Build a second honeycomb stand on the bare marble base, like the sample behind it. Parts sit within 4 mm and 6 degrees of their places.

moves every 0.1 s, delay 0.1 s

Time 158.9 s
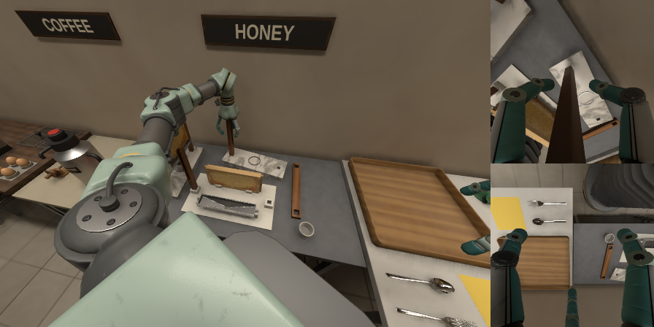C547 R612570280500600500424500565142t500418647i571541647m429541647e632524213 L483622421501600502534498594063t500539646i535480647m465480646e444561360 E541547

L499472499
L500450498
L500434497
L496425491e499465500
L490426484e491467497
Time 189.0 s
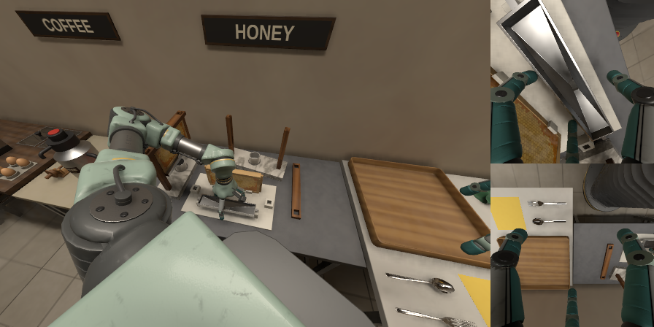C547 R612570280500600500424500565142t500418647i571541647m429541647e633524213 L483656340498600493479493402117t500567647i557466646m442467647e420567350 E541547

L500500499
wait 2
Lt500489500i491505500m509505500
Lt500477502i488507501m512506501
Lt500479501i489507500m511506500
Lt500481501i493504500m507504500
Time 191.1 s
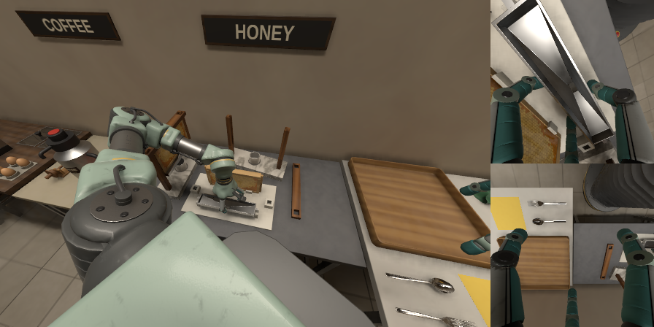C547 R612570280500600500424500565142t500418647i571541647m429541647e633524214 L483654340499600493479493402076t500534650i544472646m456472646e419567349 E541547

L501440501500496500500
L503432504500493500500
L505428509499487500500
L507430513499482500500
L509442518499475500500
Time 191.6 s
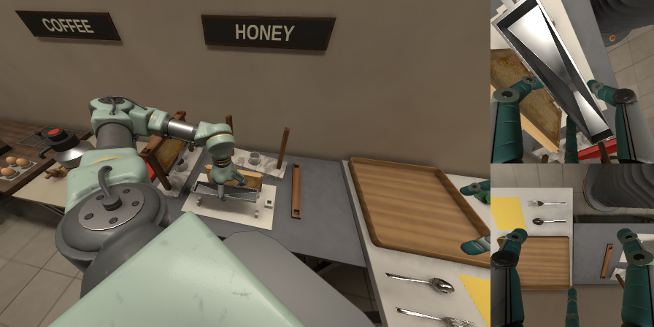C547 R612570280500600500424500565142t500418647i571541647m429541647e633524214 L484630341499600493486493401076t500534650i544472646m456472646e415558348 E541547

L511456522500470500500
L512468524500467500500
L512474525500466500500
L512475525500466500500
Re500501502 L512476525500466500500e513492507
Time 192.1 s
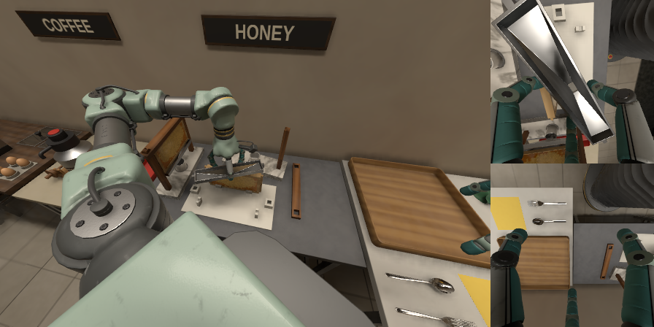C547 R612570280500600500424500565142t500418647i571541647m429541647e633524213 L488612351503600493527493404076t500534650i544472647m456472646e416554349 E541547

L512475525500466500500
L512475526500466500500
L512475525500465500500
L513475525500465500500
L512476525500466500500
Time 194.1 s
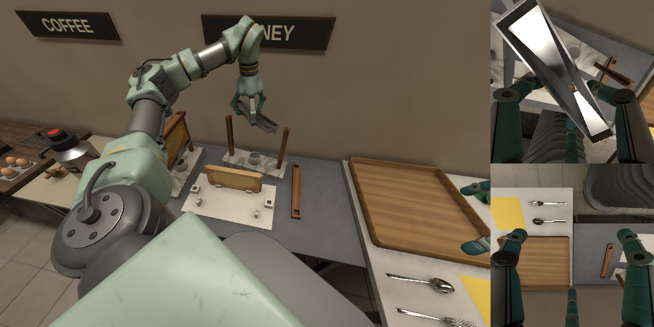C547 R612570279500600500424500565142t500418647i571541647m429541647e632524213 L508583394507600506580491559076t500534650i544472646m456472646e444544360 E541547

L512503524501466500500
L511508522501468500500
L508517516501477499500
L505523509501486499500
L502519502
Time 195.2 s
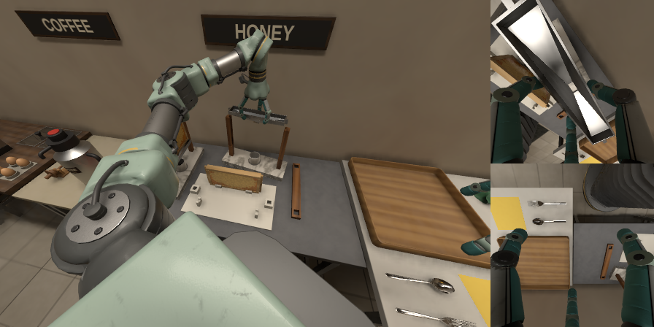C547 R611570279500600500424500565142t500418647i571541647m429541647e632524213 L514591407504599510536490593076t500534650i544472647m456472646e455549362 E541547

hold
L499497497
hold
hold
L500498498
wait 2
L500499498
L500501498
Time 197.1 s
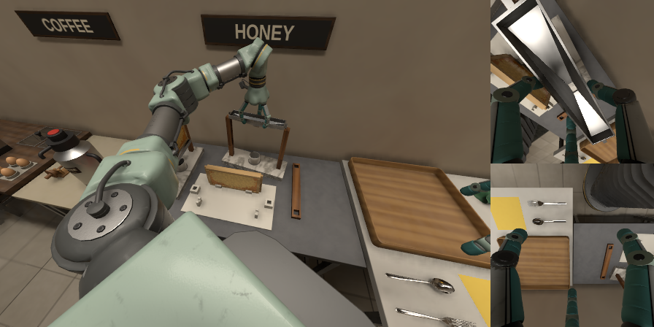C547 R611570279500600500424500565142t500418647i571541647m429541647e632524213 L514596406504600509536491593076t500534650i544472647m456472646e454552362 E541547

L499505498
L500505498
L500505499
L500504499
L500503499
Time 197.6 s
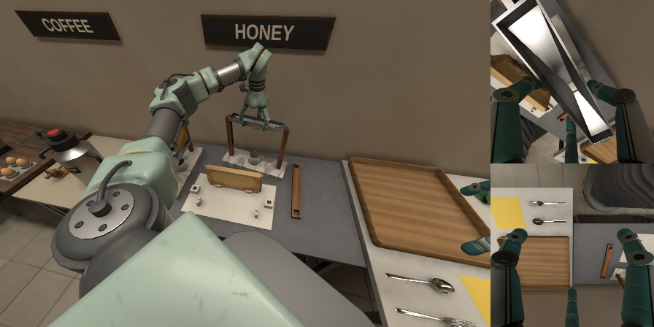C547 R611570279500600500424500565142t500418647i571541647m429541647e632524213 L514599406503600509536491593076t500534650i544472646m456472646e454553362 E541547

L500501498
hold
hold
hold
L500506498
L500514498
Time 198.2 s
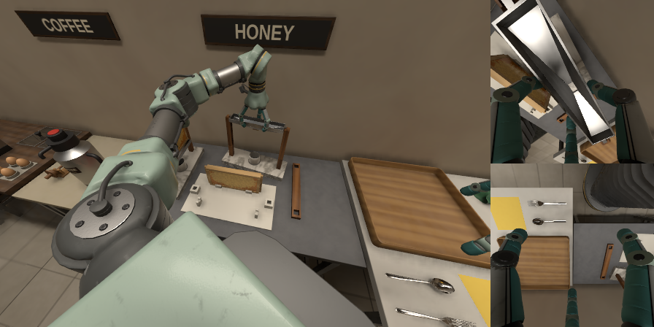C547 R611570279500600500424500565142t500418647i571541647m429541647e632524213 L514600406504600509536491593076t500534650i544472646m456472646e454554362 E541547

L500521498
L499524499
L499528499
L499532499
L500534498
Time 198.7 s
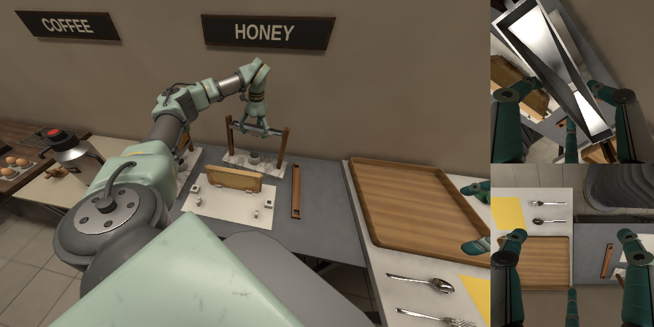C547 R611570279500600500424500565142t500418647i571541647m429541647e632524213 L513610406503600508536491593076t500534650i544472646m456472646e453559361 E541547

L500536498
L500536498
L499536498
L499535498
L499534498
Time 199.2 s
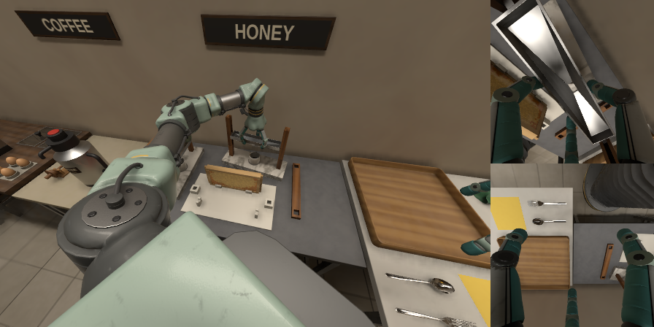C547 R611570279500600500424500565142t500418647i571541647m429541647e632524213 L514626406503600508536491593076t500534650i544472647m456472646e453567361 E541547

L500529499
L500522499
L500515499
L500511498
hold
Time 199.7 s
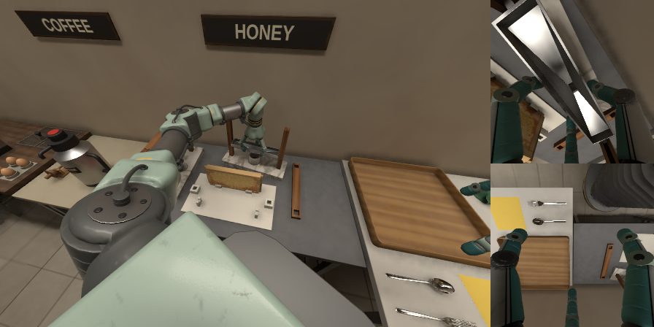C547 R611570279500600500424500565142t500418647i571541647m429541647e632524213 L513637406503600508536491593076t500534650i544472646m456472646e454574359 E541547

hold
hold
L500498498500500501500
hold
hold
hold
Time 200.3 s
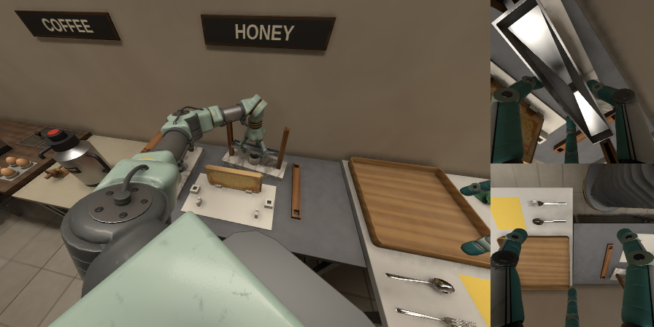C547 R611570279500600500424500565142t500418647i571541647m429541647e632524213 L514639406503600508536491593076t500534650i544472647m456472646e455575359 E541547

L499498499
Lt500488497i500501500m500501500
L499497499t500499500i500500501m500500501
Lt500502500i501500500m499500500
Lt500504500i502501500m498501500
Lt500504500i504500500m496500500
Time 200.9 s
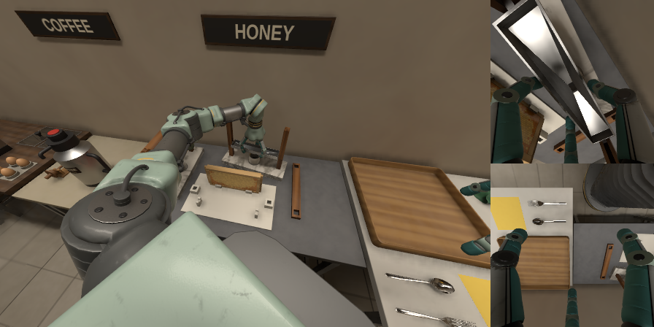C547 R611570279500600500424500565142t500418647i571541647m429541647e632524213 L513639406503600508536491593080t500537650i545470647m455470647e455574359 E541547

Lt500509498i508497500m492497500
Lt500522497i514494500m486494500
Lt500526497i519491500m481491500
Lt500520498
Li507497499m494497499
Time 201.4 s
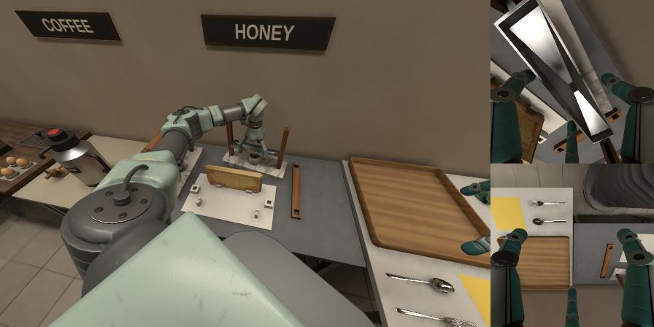C547 R611570279500600500424500565142t500418647i571541647m429541647e632524213 L513638406503600508536491593123t500562647i563463647m437463647e455574359 E541547

L500496498t500503500i499501500m501501500
L500485498i496503500m504503500
L499470497t500499500i495503500m505503500
L494453490501499500500i495503500m505503500
L486443478501498500500i495503500m504503500
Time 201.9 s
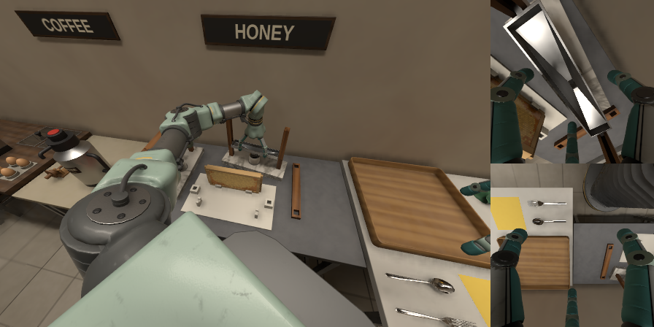C547 R611570279500600500424500565142t500418647i571541647m429541647e632524213 L513633406503600509536491593124t500567647i562464647m439464647e454573360 E541547

L475449461501495499500
L465463446501494499500
L458482436501492499500m501500500
L455495432500492500500
L456504433500492500500
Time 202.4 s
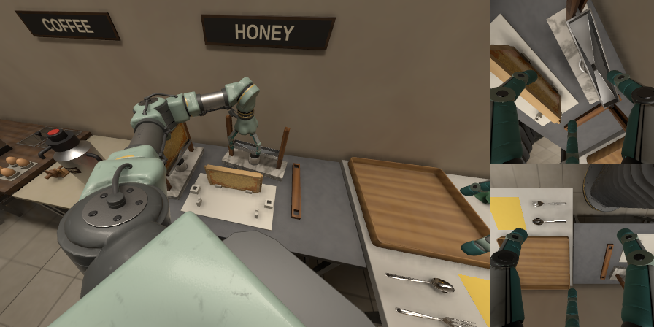C547 R611570279500600500424500565142t500418647i571541647m429541647e632524213 L502617388503599511529488595118t500567647i558467647m442467647e437564357 E541547

L460509437500493500500
L470515452500494499500
L481518468
L491515484
hold
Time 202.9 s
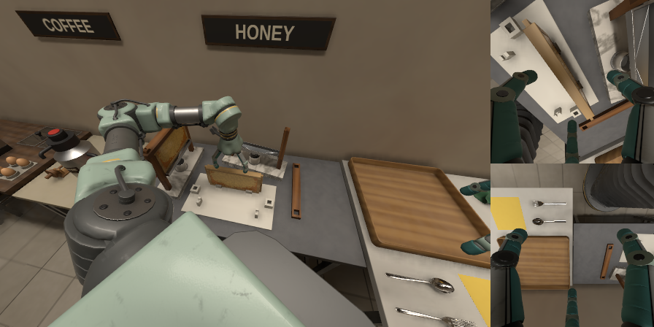C547 R612570280500600500424500565142t500418647i571541647m429541647e633524214 L489622368503599512521487597118t500567647i558467647m442466647e418564349 E541547

hold
hold
hold
L500508499500500501500t500496500i498501500m503502500
L500517500t500489500i491505500m510506500
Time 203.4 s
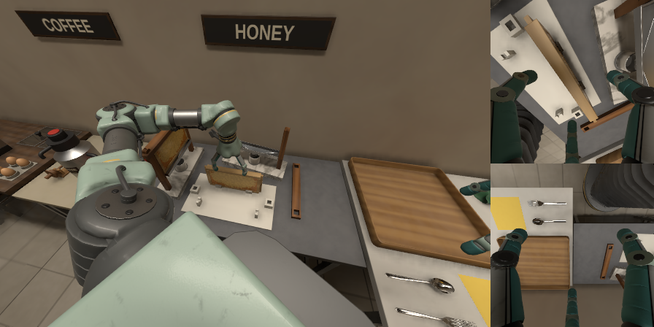C547 R612570280500600500424500565142t500418647i571541647m429541647e633524214 L488624367503599512521488597117t500566647i558467647m442466647e417564348 E541547

L500525500t500489500i491505500m510506500
L500525500t500492500i491505500m509505500
L500522499t500496500i497502500m504503500
L500517499t500497500i496502500m502502500
L500510499t500501500i492505499m509505499
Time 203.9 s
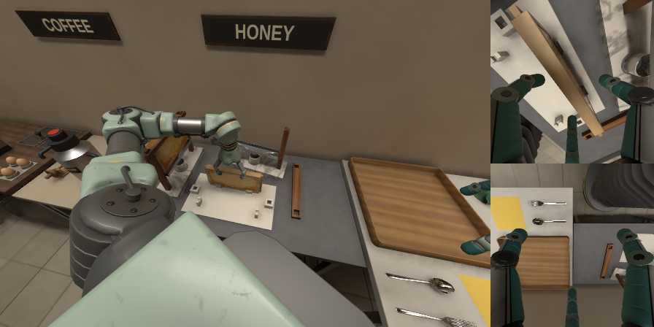C547 R612570280500600500424500565142t500418647i571541647m429541647e633524213 L488634367502599511521488597092t500554647i548472647m454473647e418567348 E541547

Lt500502500i498501500m501500500
Lt500497500i495503500m505503500
L500499498t500498500i502499500m497498500
hold
hold
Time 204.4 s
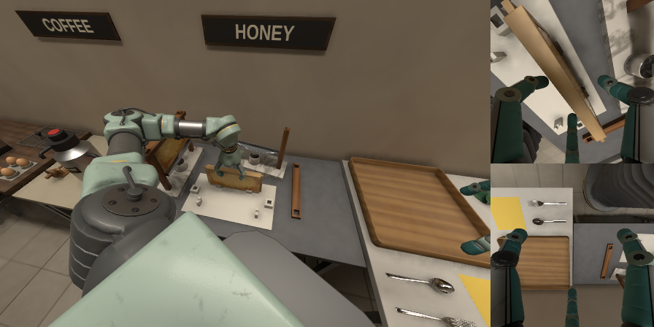C547 R612570280500600500424500565142t500418647i571541647m429541647e633524213 L489636367502599512521488597085t500552647i543475647m457475646e418568348 E541547

Lt500482501i489506501m510506501
Lt500492504
Lt500486501i489507500m511506500
Lt500484500i489507500m511506500
Lt500482498i491505499m510506499
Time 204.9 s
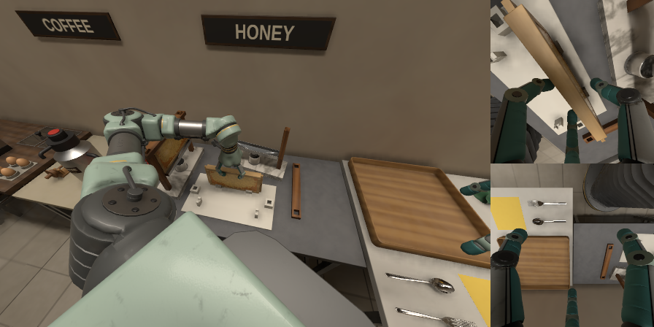C547 R612570280500600500424500565142t500418647i571541647m429541647e633524213 L489636367502599512521488597064t500541649i534480647m466480647e418569348 E541547

Lt500483498i490506499m507504500
Lt500483497i489507498
Lt500483496i492505498m502502500
Lt500483495i494507497m503504499
Lt500482493i496510497m505508498
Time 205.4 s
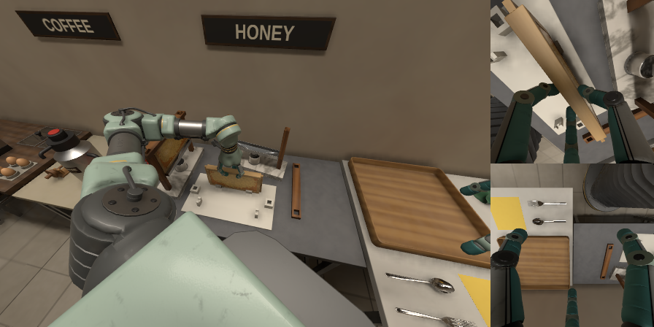C547 R612570280500600500424500565142t500418647i571541647m429541647e633524214 L489636367502599512521488597036t500518648i523483647m474482647e418568348 E541547

Lt500482493i499513496m506511497
Li500514496m506515496
Lm507517495
Li499514496m508518494
L500499499t500477488i495517497m507518496
Li496516499
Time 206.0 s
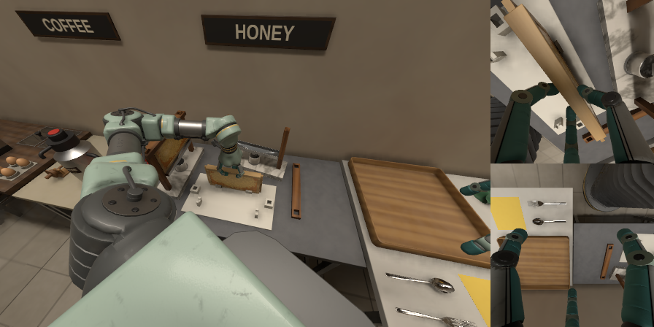C547 R612570280500600500424500565142t500418647i571541647m429541647e633524214 L489636367502599512521488597035t500518649i524483646m475483647e418568348 E541547

Li498515500
Li496516499
Li494517497m508518494
Li492518494
hold
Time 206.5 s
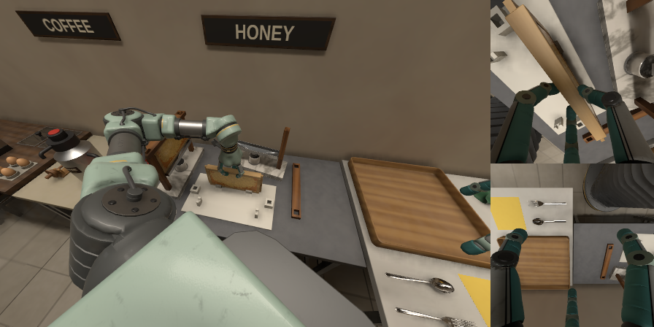C547 R612570280500600500424500565142t500418647i571541647m429541647e633524214 L489636367502599512521488597034t500518649i523484649m475484648e418568349 E541547

hold
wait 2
L500489499
L500478499
L501464501
L503453503
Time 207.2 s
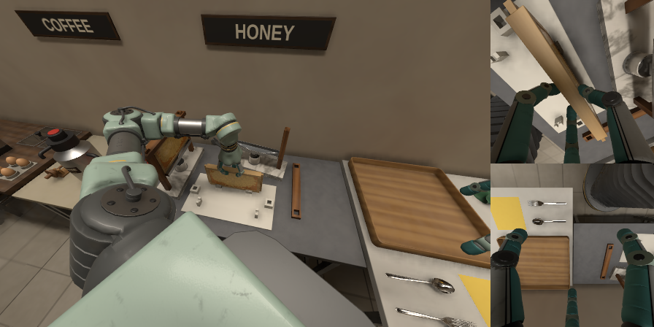C547 R612570280500600500424500565142t500418647i571541647m429541647e633524213 L489633367502599511521488597034t500518649i522484648m475484648e418568348 E541547

L507441508501501500500
L511434514501502500500
L514431520501503500500
L516432523501503500500
L517432524501503500500
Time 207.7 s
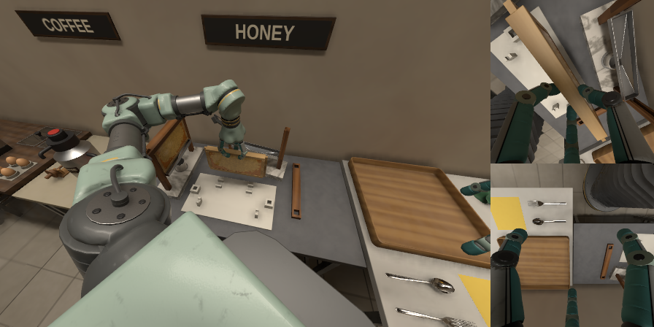C547 R612570280500600500424500565142t500418647i571541647m429541647e633524213 L492609373502599512523488597034t500518649i522484648m475484648e421561351 E541547

L518432525501503500500
L518432525501503499500
L518433524501503499500
L518433524501504500500e531457508
L518433525501504500500e533449505
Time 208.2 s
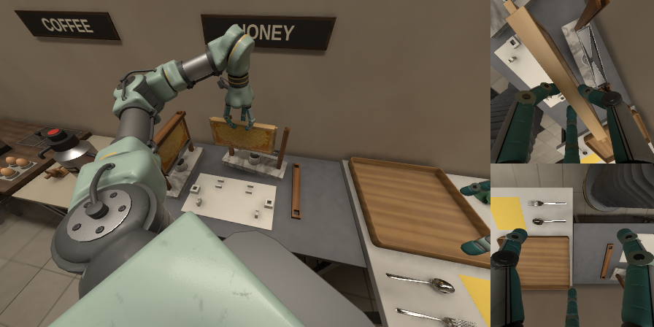C547 R612570279500600500424500565142t500418647i571541647m429541647e633524213 L499583384504599513527487595034t500518649i522484648m475484648e432550356 E541547

L520436529501504500500e535448502
L523442534501504499500e542451501
L528457541502505499500e550462502
L530474544502505500500e554475502
L524495535502504500500e542492503
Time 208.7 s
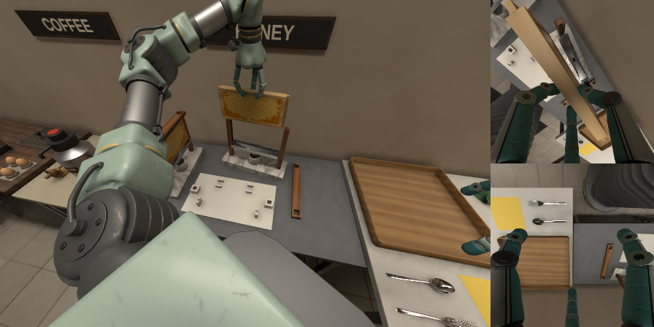C547 R611570279500600500424500565142t500418647i571541647m429541647e632524213 L509561398505599512533487593034t500518649i522484648m475484648e447530358 E541547

L515510521e526504504
L505513507
hold
hold
L499497497
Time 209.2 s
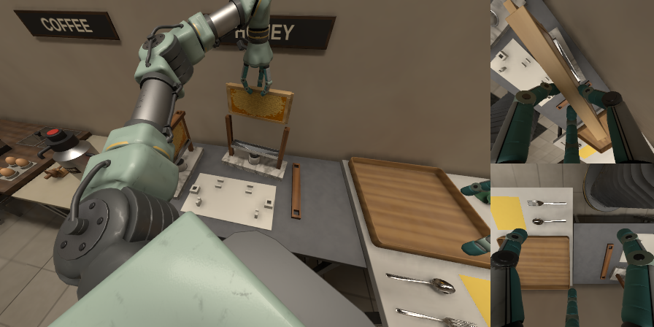C547 R611570279500600500424500565142t500418647i571541647m429541647e632524213 L513564406505599514536486592034t500518649i522484648m475485648e456530359 E541547

hold
hold
L501497498
hold
L500497497
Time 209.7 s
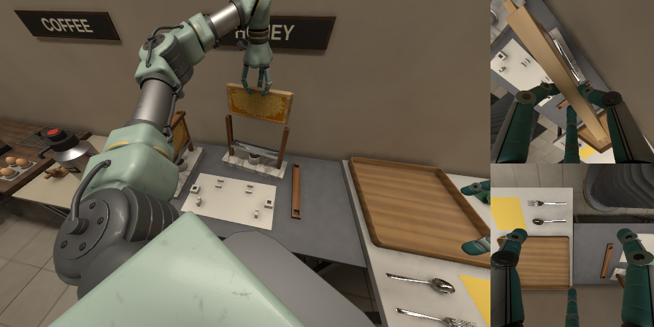C547 R611570279500600500424500565142t500418647i571541647m429541647e632524213 L513564406505599514536486592034t500518649i522484648m475485648e456530359 E541547

hold
hold
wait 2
L501498498500501500500
L500501498499501501500
L500503498498501501500
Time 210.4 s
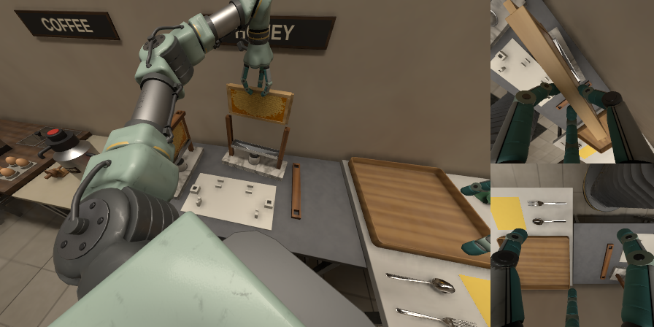C547 R611570279500600500424500565142t500418647i571541647m429541647e632524213 L514565406505599514536486592034t500518649i522484648m475485648e456530359 E541547

L500504498
L500503498
L500503498
L500503498500500500500
L500504498
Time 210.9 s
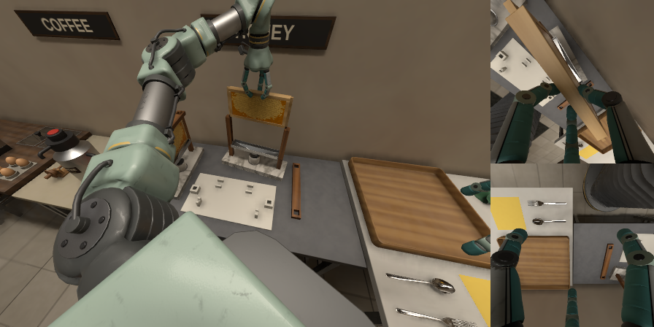C547 R611570279500600500424500565142t500418647i571541647m429541647e632524213 L514568406504599512537488592034t500518649i522484648m475485648e457531359 E541547

L500504498
L500504497
L500503497
L499503497
L499501498
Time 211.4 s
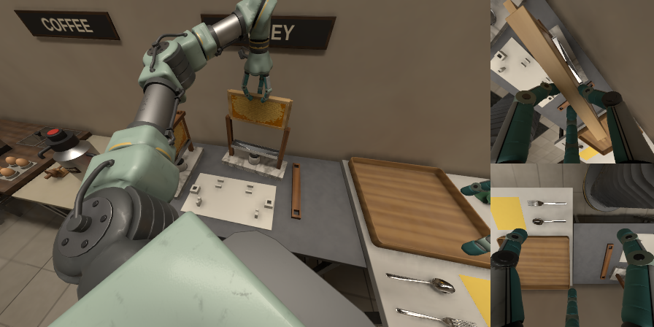C547 R611570279500600500424500565142t500418647i571541647m429541647e632524213 L514571406504599511537488592034t500518649i522484648m475485647e457533360 E541547

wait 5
L500496497
L499496497
hold
hold
hold
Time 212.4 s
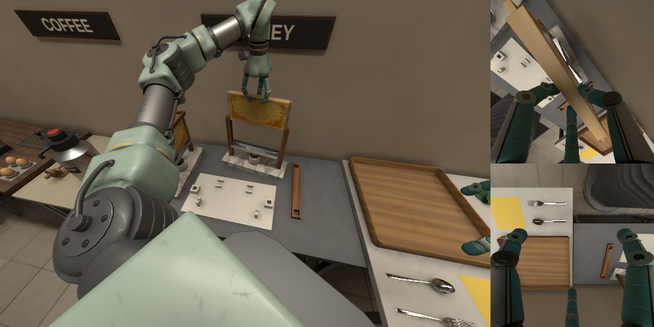C547 R611570279500600500424500565142t500418647i571541647m429541647e632524213 L513572406504599511537488592034t500518649i522484648m475485647e456534360 E541547

hold
L500504497
L500513497
L500523497
L500527498
L500531498
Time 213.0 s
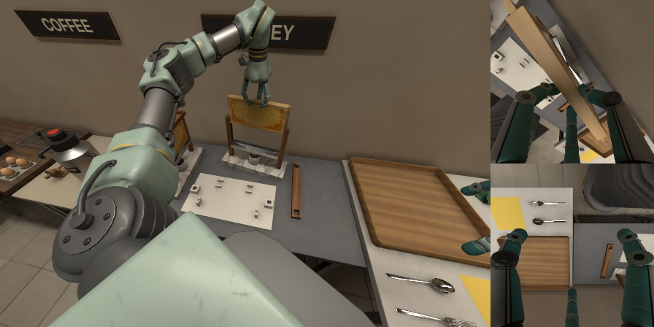C547 R611570279500600500424500565142t500418647i571541647m429541647e632524213 L513577406504599511537488592034t500518649i522484648m475485648e455537360 E541547

L500534498500500500500
L500536498
L500537498
L500537498500500500500
L500536498
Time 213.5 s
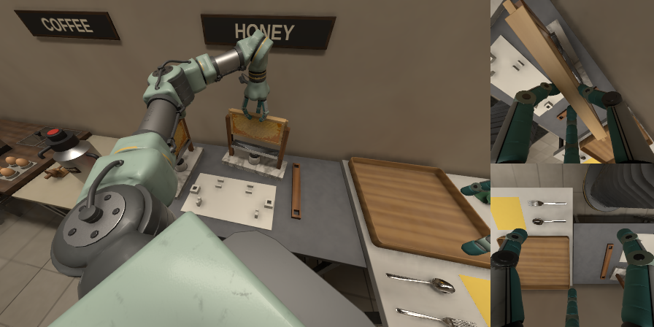C547 R611570279500600500424500565142t500418647i571541647m429541647e632524213 L514593406504599511537488592034t500518649i522484648m475485647e453546361 E541547

L500529498
L500522498
L500514498500500500500
L500509497
L500504498
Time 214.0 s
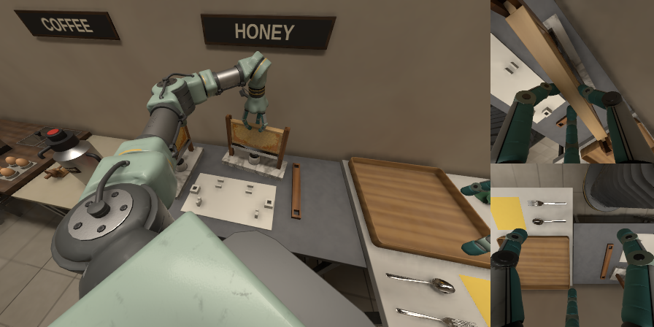C547 R611570279500600500424500565142t500418647i571541647m429541647e632524213 L514605406503599511537489592034t500518649i522484648m475485647e452553361 E541547

hold
hold
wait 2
L500499498t500487495i499502500m502502500
Lt500500501i499500500m500500501
Lt500502500i501500500m499500500
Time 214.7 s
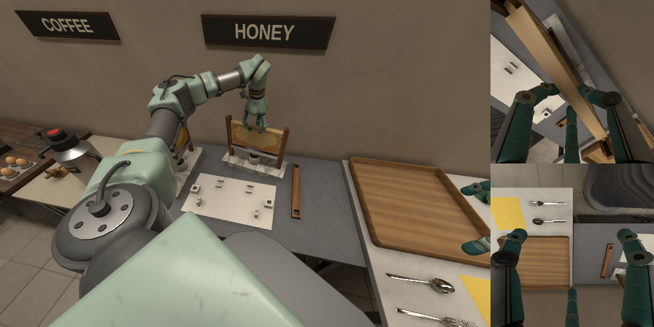C547 R611570279500600500424500565142t500418647i571541647m429541647e632524213 L514606407503599511537489592034t500518649i522483648m475484648e452554362 E541547

Lt500503499i503501499m497501499
Lt500503499i504500499m496499499
Lt500510498i507498499m493497499
Lt500518497i513495499m487494499
Lt500522498i517492499m482491499
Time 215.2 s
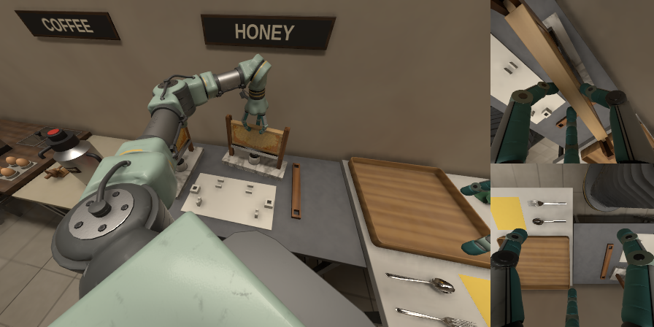C547 R611570279500600500424500565142t500418647i571541647m429541647e632524213 L514606406503599511537489592044t500525649i526482647m471482647e452554362 E541547

Lt500522499i520490500m480489500
Li512494500m488493500
L499498499t500507500i504498500m496498500
Li499501500m502502500
Lm504503500
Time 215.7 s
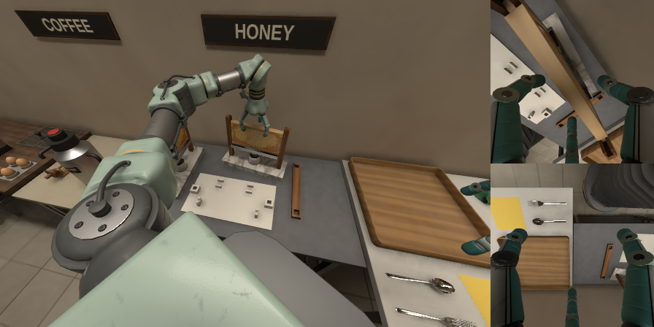C547 R611570279500600500424500565142t500418647i571541647m429541647e632524213 L514606406503599511537489592093t500552647i547472647m450471647e452554362 E541547

hold
hold
hold
L500486498
L500474494500502500500
L504465478500508501500
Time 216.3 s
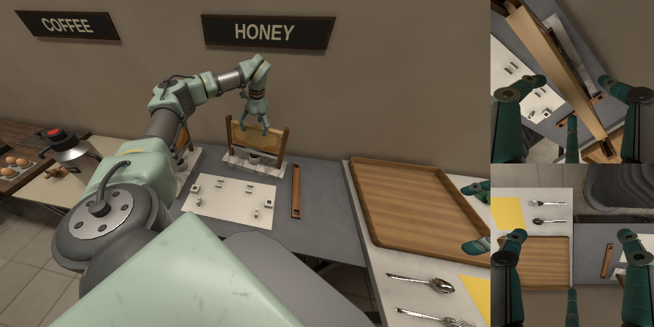C547 R611570279500600500424500565142t500418647i571541647m429541647e632524213 L514606407503599511537489592090t500553647i546473647m454474647e452554362 E541547

L509468457499515501500
L515480438499523501500
L520493429498529501500
L526506427497534502500
L531515430497536502500
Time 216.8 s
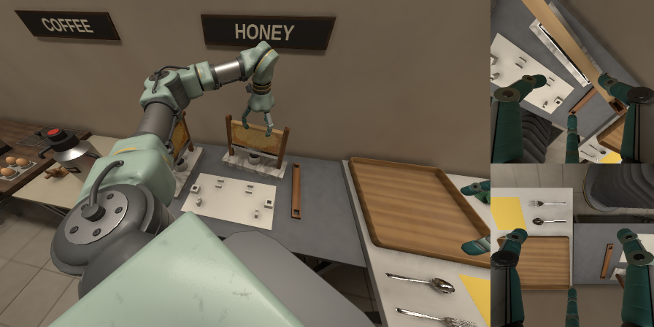C547 R611570279500600500424500565142t500418647i571541647m429541647e632524213 L518596390505599509556490582090t500553647i546473647m454474647e449548361 E541547

L538526438497538503500
L543534448497540502500
L548539461497541503500
L552541473498540502500
L552547485499537502500
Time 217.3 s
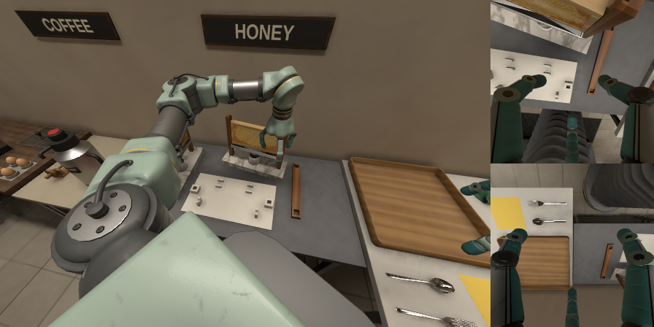C547 R612570280500600500424500565142t500418647i571541647m429541647e632524213 L534606366504600503591495541090t500553647i546473647m454474647e461553363 E541547

L550554495499533502500e555529493
L543562503500528502500e552534490
L538566508500523501500e547538487
L531567510500519501500e542537485
L526563511500516500500e537537483
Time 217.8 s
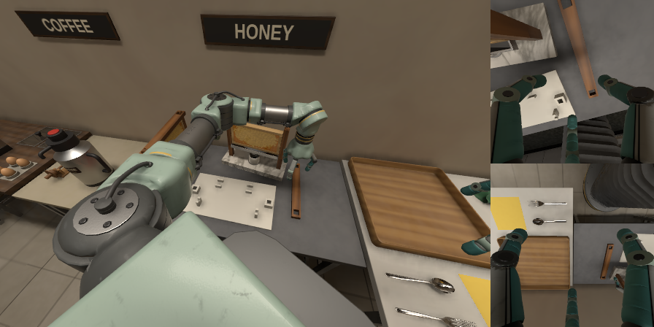C547 R611570279500600500424500565142t500418647i571541647m429541647e632524213 L553629364501600500600499495090t500553647i546473647m454474647e483564360 E541547

L517553509501511500500
L510541506501506500500
L504524503
L500511500
hold
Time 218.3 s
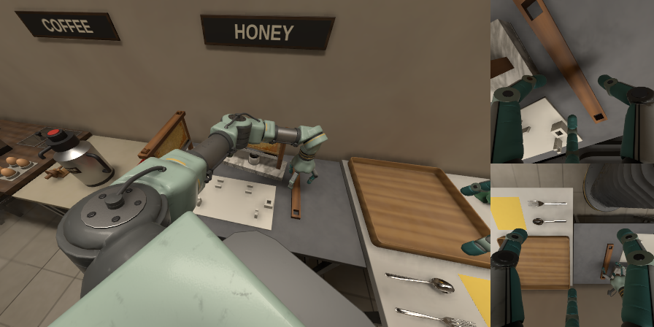C547 R611570279500600500424500565142t500418647i571541647m429541647e632524213 L561651367499600500598500480090t500553647i546473647m454474647e493576355 E541547

hold
hold
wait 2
L499499500
hold
hold
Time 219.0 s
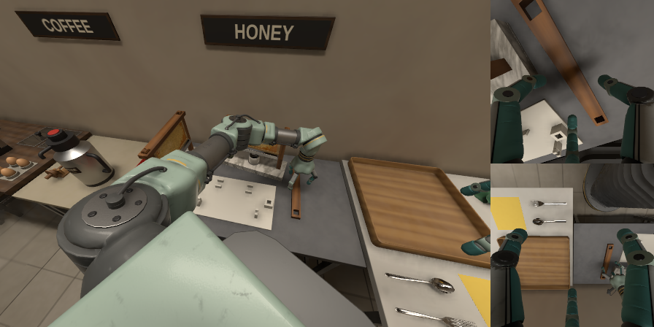C547 R611570279500600500424500565142t500418647i571541647m429541647e632524213 L561652368500600500598500480090t500553647i546473647m454474647e493576355 E541547

hold
L499508500t500497500i498502500m503501500
L500518500t500495499i494504499m506504499
L500527500500501499500t500498500i498501500m502501500
L500528499t500493499i492504499m508505499
L499525499t500501500i501499500m499499500
